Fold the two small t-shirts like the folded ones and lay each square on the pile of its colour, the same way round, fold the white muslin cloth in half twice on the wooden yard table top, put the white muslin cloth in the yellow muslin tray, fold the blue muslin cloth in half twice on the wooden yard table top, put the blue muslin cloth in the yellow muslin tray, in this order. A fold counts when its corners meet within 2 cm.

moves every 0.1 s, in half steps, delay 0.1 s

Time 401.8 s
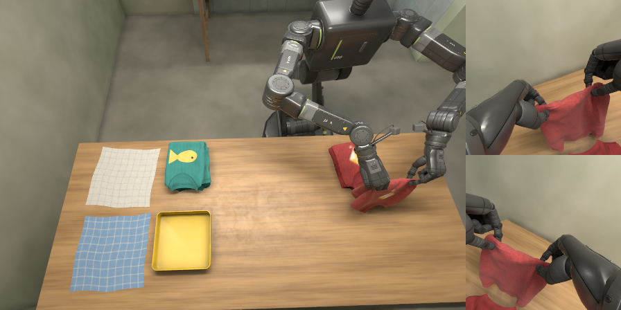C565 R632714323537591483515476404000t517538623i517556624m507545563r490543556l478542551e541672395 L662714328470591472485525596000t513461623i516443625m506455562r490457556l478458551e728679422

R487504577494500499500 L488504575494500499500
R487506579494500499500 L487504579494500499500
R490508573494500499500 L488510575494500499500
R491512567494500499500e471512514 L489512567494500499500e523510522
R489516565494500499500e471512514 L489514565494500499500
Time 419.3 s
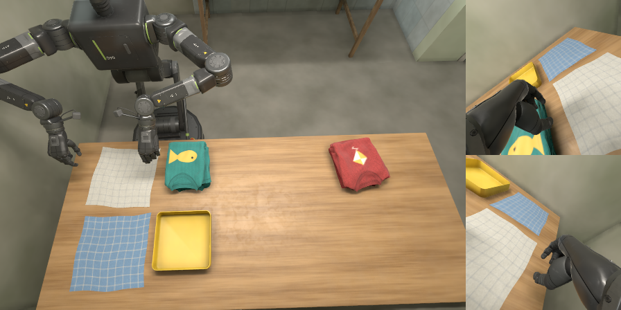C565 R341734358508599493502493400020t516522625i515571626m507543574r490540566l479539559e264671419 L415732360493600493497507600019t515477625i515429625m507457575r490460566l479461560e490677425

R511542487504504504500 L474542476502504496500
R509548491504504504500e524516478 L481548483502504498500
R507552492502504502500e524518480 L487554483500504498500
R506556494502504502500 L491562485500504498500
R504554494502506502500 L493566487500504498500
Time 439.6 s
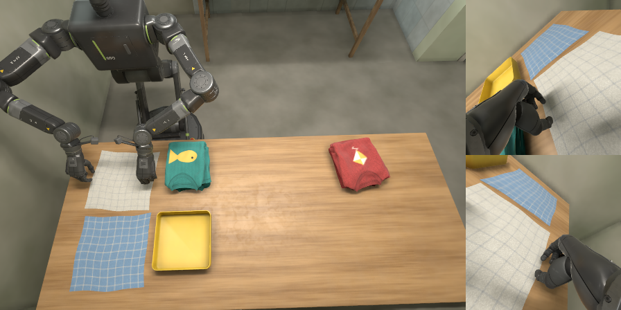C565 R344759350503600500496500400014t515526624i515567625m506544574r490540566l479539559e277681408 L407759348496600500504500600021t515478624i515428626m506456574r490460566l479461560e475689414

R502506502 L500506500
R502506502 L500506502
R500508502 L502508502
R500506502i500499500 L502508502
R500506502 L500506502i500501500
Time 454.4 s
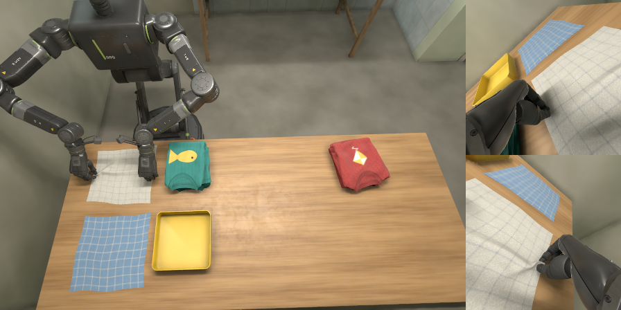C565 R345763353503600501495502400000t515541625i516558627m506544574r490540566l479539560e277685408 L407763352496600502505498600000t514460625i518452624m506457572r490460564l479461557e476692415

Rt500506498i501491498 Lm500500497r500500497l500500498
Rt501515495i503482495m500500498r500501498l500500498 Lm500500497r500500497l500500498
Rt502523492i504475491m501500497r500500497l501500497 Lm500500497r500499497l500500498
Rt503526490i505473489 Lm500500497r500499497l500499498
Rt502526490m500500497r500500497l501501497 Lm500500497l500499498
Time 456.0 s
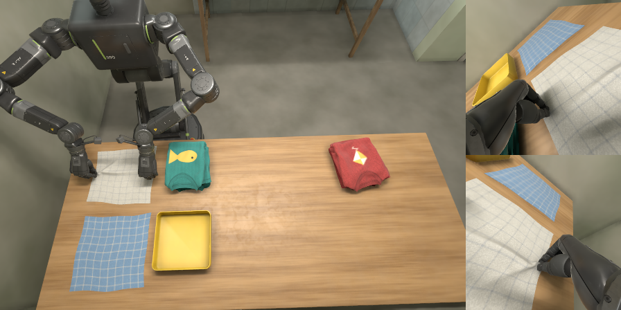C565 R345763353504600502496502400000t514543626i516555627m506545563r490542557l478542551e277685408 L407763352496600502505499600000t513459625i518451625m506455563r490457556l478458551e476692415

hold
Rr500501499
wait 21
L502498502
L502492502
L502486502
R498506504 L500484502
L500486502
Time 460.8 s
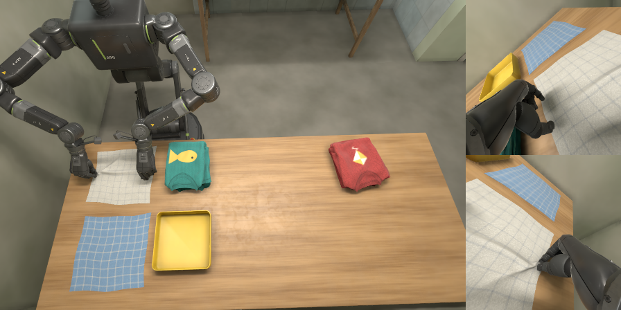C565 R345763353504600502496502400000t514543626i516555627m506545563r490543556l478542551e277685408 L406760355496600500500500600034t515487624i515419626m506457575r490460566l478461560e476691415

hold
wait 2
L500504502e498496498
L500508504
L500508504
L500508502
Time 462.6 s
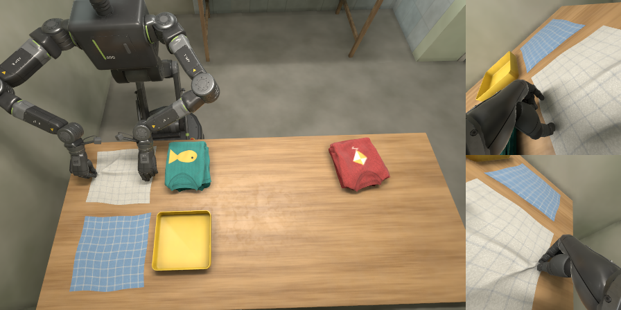C565 R345763353503600503496503400000t514542626i516555627m506545563r490543556l478542551e277684408 L406763355496600500500500600037t515489624i515418626m506457575r490460566l478461560e476692415

R502472502e500482500 Lt500499501i500499500
R502480502 Lt501499501
hold
Lt501499500
hold
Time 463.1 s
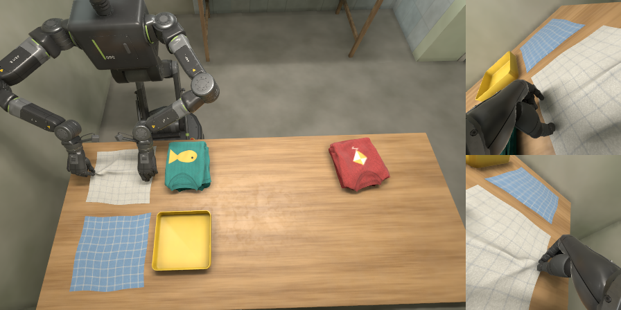C565 R345758353504600503496503400000t514542626i516555626m506545563r490543556l478542551e277681408 L406763355496600500500500600037t514489625i515418625m506457575r490460566l478461560e476692415

hold
hold
hold
Li501499500
Lt502499500
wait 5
Li500500501
hold
hold
hold
Lt500497500i500501500
Lt500495500i500504500
Lt499496500
Lt499496500
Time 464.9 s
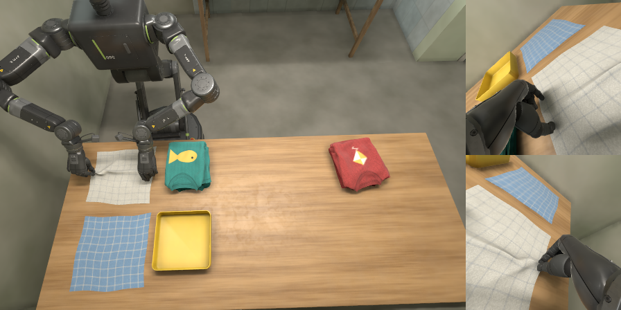C565 R345758353504600503496503400000t514542626i516555626m506545563r490543556l478542551e277681408 L406763355496600500500500600034t516486625i515419626m506457575r490460566l478461560e476692415

Lt499496500i500505500
Lt500496500
Lt500496500i500506500
Lt500496500i500507500
Lt500496500
Lt500496500i500508500
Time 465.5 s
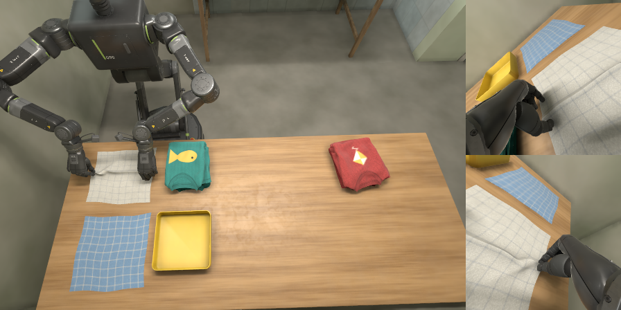C565 R345758353504600503496503400000t514542626i516555626m506545563r490543556l478542551e277681408 L406763355496600499500501600026t515481625i515424626m506457575r490460566l478461560e476692415

Lt500496500i500509499
Lt500495500i500509499
Lt500495500i501508500
Lt500495500i501506500
Lt500494500i501506500
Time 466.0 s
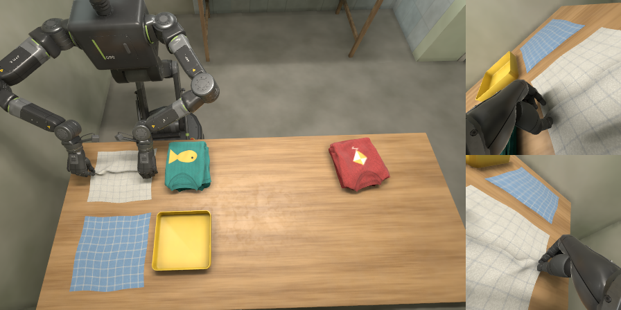C565 R345758353504600503496503400000t514542626i516555626m506545563r490543556l478542551e277681408 L406763355496600500500500600016t515476625i515434626m506457574r490460566l478461560e476692415

Lt500494500i501507500
Lt500494500i500506500
Lt500494500i500507500
Lt500494499i501508499
Lt500493499i501508499
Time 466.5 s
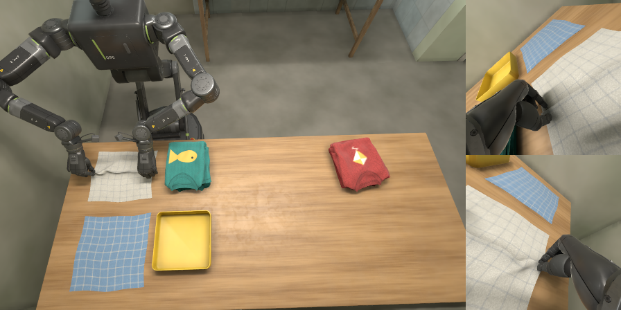C565 R345758353504600503496503400000t514542626i516555626m506545563r490543556l478542551e277681408 L406763355496600499500501600004t515468625i516441627m506457574r490460566l478461560e476692415

Lt500494500i501508499
Lt500495500i500502500
Lt500494499i500502499
Li500502499
Lt501491497i502511496m500500499r500500499l501500499
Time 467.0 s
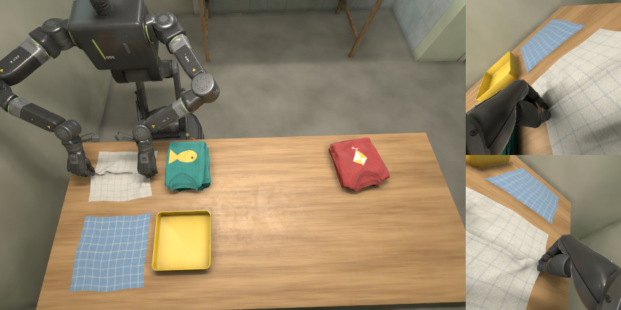C565 R345758353504600503496503400000t514542626i516555626m506545563r490543556l478542551e277681408 L406763355496600500500500600000t515464625i516444626m506457575r490460566l478461560e476692415

Lt501485495i503518494m500500497r500500497l501500497
Lt502481493i504522492
Lm500500497r500500497l501500497
Lm500500497r500500497l501500498
Lm500500497l500500498
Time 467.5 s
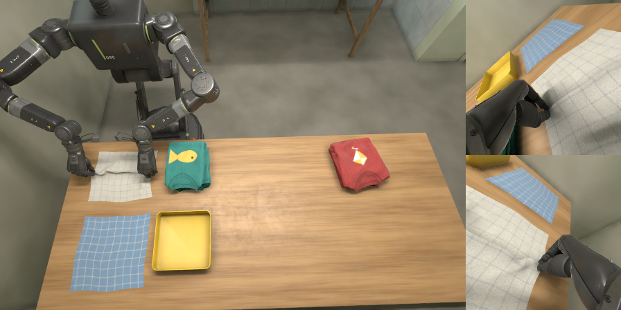C565 R345758353504600503496503400000t514542626i516555626m506545563r490543556l478542551e277681408 L406763355496600500500500600000t515462624i516448626m506457571r490460563l479461556e476692415

Lm500500497r500500497l500500498
Lm500500497l500500498
Lm500500497r500499497l500499498
Lm500500497l500499498
R500496502498498500500 L502498504m500500497r500499498l500499498
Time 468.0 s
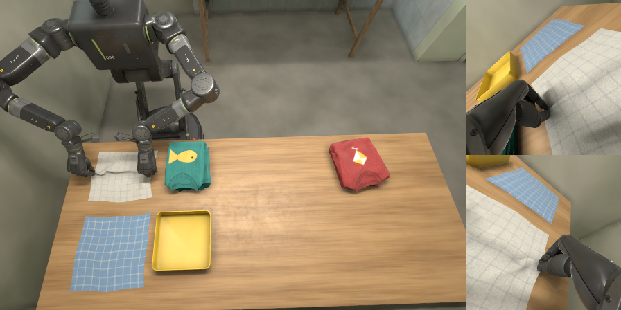C565 R345758353504600503496503400000t514542626i516555626m506545563r490543556l478542551e277681408 L406763355496600500500500600000t515462624i516448626m506457566r490460559l479460553e476692415

R500494502498496500500 L502490504500498500500m500499498r500499498
R500490504498494500500 L502480502m500499498l500499499
R500488504498494500500 L502474500m500499499r499499499l500499499
R500484504498496500500 L502468500r499498499
R500482504498496500500 L502464502500498500500
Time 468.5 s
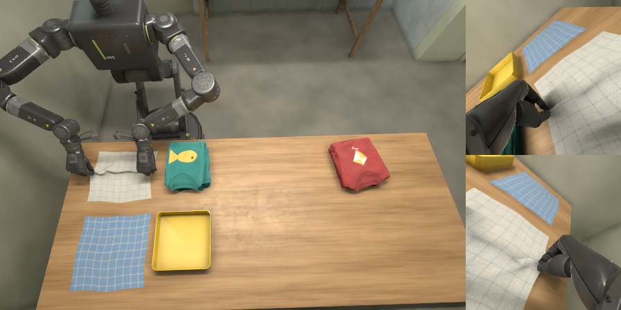C565 R345757353504600501500501400000t514542626i516555626m506545563r490543556l478542551e275681409 L406759355496600500499500600000t515462624i517449625m506455563r490458556l478458551e476690415

R500476504498496500500 L502460502
R500468502498496500500 L502454502e502472498
R500456500 L502448502500498500500e502468498
R500448500 L502444502e504470500
R502438498500498500500 L502442502e502472500
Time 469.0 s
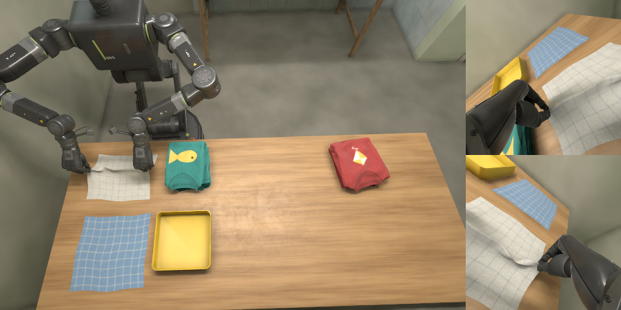C565 R345748353504600500502500400000t514542626i516554626m506545563r490543556l478542551e273678411 L407747355496600500497500600000t515462624i517449625m506455563r490457556l478458551e478684415

R502434496 L500440500500498500500e500470500
R503436488500496500500 L502440500498494500500e500470500
R506440478498492500500 L504442498498492500500t502481493
R508444467496486500500e510474497 L506444494496488500500
R511448455494482500500 L507448490494482500500i503518492
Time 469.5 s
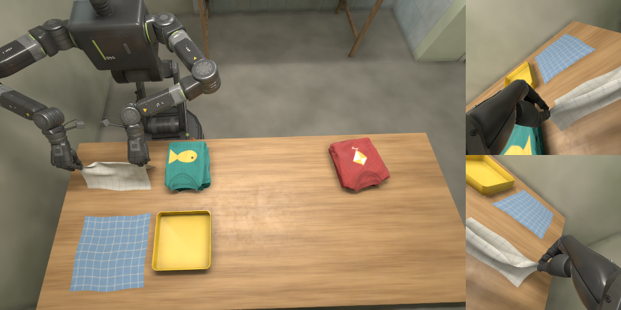C565 R346733350504600499507499400000t513542626i516554626m506545563r490543556l478542551e273670412 L407732354496600499493501600000t515462624i517449625m506455563r490457556l478458551e478677416

R514462449494480500500 L507462488494480498500
R514478449494482500500 L507478486494482498500
R514490451492484499500 L505490486494484498500t503484494
R513496455492484497500 L503496488494484500500
R513496457494484498500 L503498490494484500500
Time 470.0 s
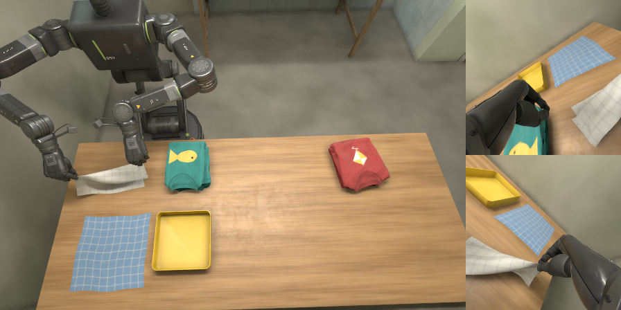C565 R349726336505600494524493403000t513542626i516554626m506545563r490543556l478542551e277668409 L409726350498600493476507597000t513459624i519451625m506455563r490457556l478458551e475673414

R511498461494486498500e519506487 L505498490494486498500
R511498465494488498500e521502487 L503498490494488498500
R510498467494488498500 L503498490494488498500
R510496471494490498500 L503498492496490498500t503491497i500509496m500499498r500499498l500499499
R508500475496492500500 L503500492496490498500t502498499i499502499m500499499r500499499l500500499
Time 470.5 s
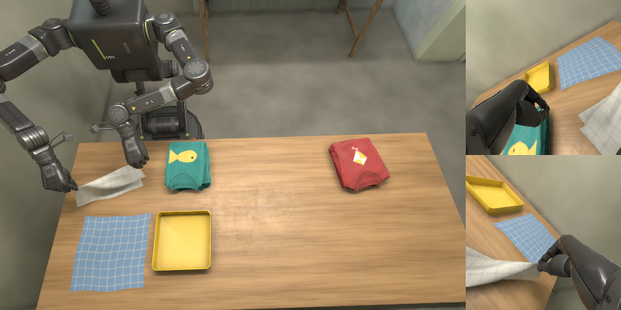C565 R352726325508599491535489407000t513542626i516554626m506545563r490543556l478542551e282669406 L410726347501599488465512593000t513459624i519451625m506455563r490457556l478458551e472673412

R510496477496492500500 L501498492496492500500m500500502r500501502l501501501
R507498480496492498500 L500498494498492500500t502498499i501502499m500501504r500502504l501502503
R505498488 L502498496i501503499m500501504l501501503
Lm500501503r500501503l501501503
Li500503499m500501502
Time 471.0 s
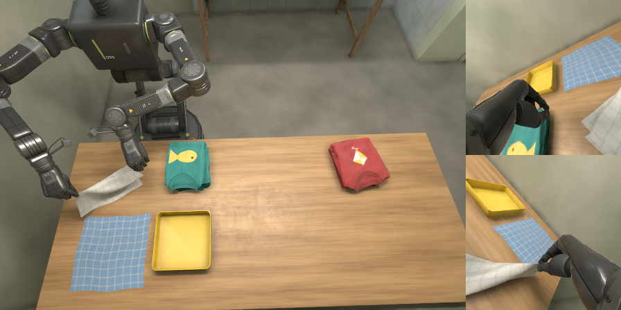C565 R354726320509599489541486410000t513542626i516554626m506545562r490543556l478542551e285672404 L410726345502599486459514590000t514460624i518449625m506456566r490458559l478459553e469673411

hold
Lm500500501
hold
hold
R500498504 Lt501498499
hold
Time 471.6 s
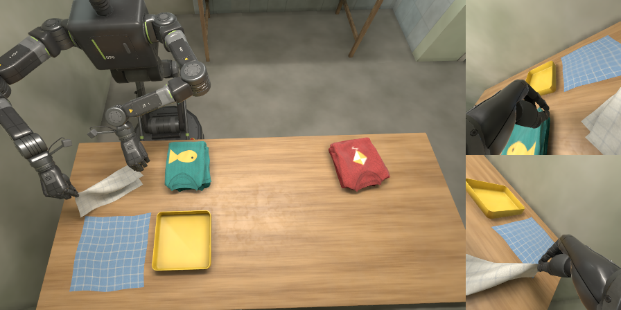C565 R354726320509599489540486410000t513542626i516554626m506545562r490543556l478542551e285672404 L410726345502599486459514590000t514461624i518450625m506456568r490459560l479460554e469673411

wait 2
Li500502499
hold
R500496502
R502488504500502500500 L502496502498504504500t501499500i500499500m500500502r500500502l500500502
R504480506 L502494502497506508500t501503500i500494501m500500505l500501504
R506474506498504500500 L502494504497508510500t501505501i499492501m500500506r500500502
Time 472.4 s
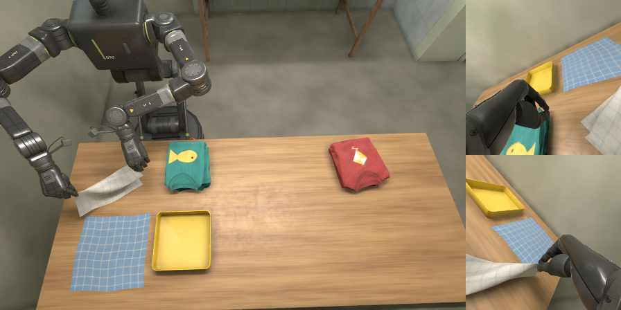C565 R353725320509599489540486409000t513542626i516554626m506545562r490543556l478542551e285672404 L410726345500599485461514591000t514461623i518449625m506456569r490459561l479460556e470674411

R505472508498504500500 L502494504497508510500i499492501r500500502
R503470508500504500500 L502494502497508512500t500504501i498494500r500500502l500500502
R503466508500504500500 L502494502497508514500t500503500r500500502
R505464508498506500500 L504496502497510516500t500504500i499497500r500500502
R507462511498506500500e502474504 L504494500497512518500
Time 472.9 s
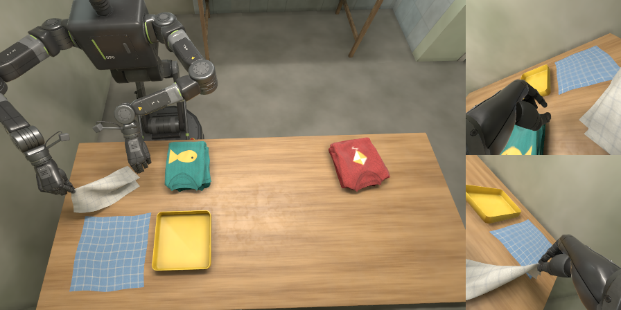C565 R354717321509599488536485408000t513542626i516554626m506545562r490543556l478542551e285668405 L410725345489598484466512593004t514467624i516439626m506456574r490459564l478461560e476675414

R507456513498506500500 L504494500497512520500t500505500i499495500r500501501
R507452515498508500500 L502496502496512522500t500502500i499497500r500501501
R507450515498508500500 L502498502498514524500t500505500i499494500e530512522
R507446515498508500500 L500498500498516526500t501502500i500497500
R507444517498508500500 L502500500498516528500t501506500i500493500
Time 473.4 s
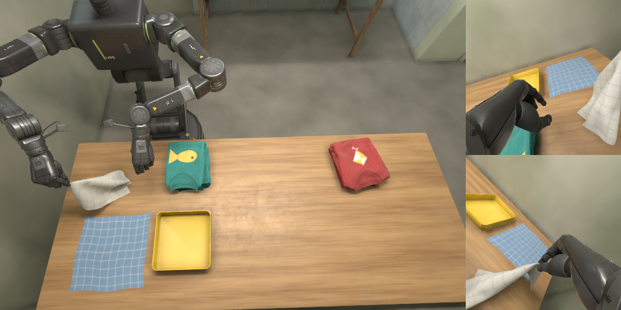C565 R356706324508599485530483406000t513542626i516554626m506545562r490543556l478542551e285662406 L409724345468594484476508597013t514473624i515433626m506456574r490460566l478461560e484679420

R509440517498510500500 L502500500498514530500t500502500i500498500
R509440519498510500500e510464507 L502502500500514532500t500507500i500494500
R509440521496510502500 L502504498500516534500t500502500i500498500
R509440521496510502500 L502504498501516536500t500507500i500493500
R509442519498510502500 L500506498502514534500t500502500i500498500
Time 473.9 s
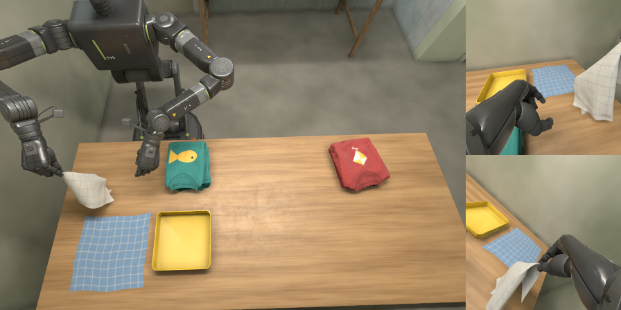C565 R358691328506598482521481404000t513542626i516554626m506545562r490543556l478542551e286653408 L409725344441580490488503599022t515479624i515427626m506456574r490460566l478461560e492685427

R507442519498512502500 L498508498502512534500t500506500i500494500
R507448519498510504500 L496510498500508534500t500502500i500499499e505522510
R507452519498510502500 L496508498500504532500t500504500i500497499e503524508
R505456516500508500500 L494508498500502530500
R503464516500508500500 L490512497498502526500i500498500
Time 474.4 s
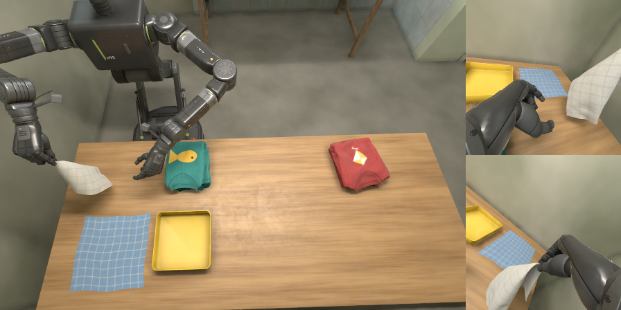C565 R360677333503598479513479403000t513542626i516554626m506545562r490543556l478542551e289646410 L407726343420559497496500600030t515484624i515422625m506456574r490460566l478461560e494691430

R501466514500508500500e512476507 L486512497498500524500
R501470512500506500500 L482512499498500522500
R501472510500506500500 L482512499499500520500
R501478510500506500500 L480514501499500520500
R501480510500506500500 L482512499499500518500
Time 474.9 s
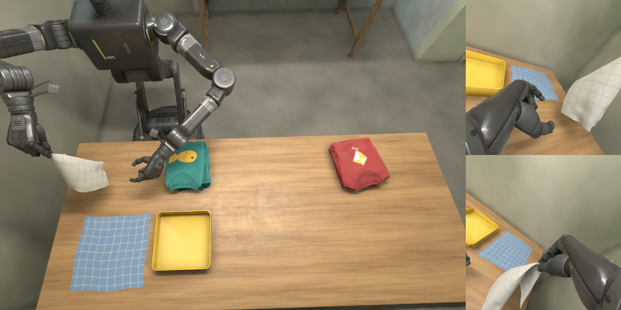C565 R361670335502598479507479402000t513542626i516554626m506545562r490543556l478542551e292641411 L403729342409541497496500600032t515485624i515421625m506456574r490460566l478461560e492702432

R499482508500504500500 L482510499499500516500
R499482508500504500500 L486508499499500514500
L490506501
L496500502
hold
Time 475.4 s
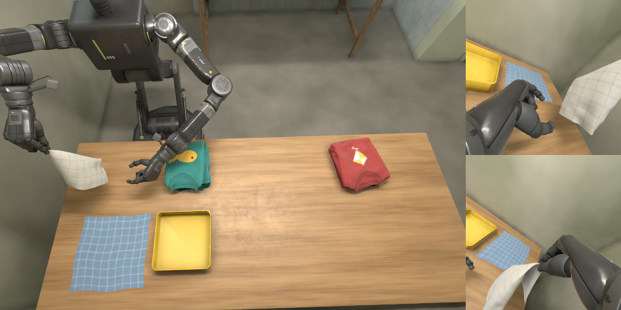C565 R362666337501598479503479402000t513542626i516554626m506545562r490543556l478542551e293639412 L400732342405531497496500600032t515485624i515421625m506456574r490460566l478461560e488714433

hold
hold
hold
hold
L498498502
